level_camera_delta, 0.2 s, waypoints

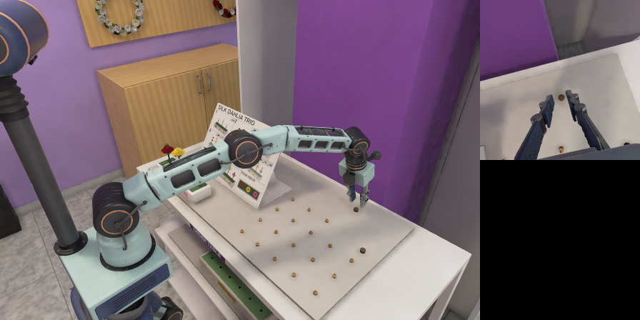R 388 750 908, 23 95 20, 63 1 -77, 31. Base. Camera 819, -2 53 85, 100 4 0

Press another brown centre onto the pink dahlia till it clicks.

R500498501500500499500 B500500500
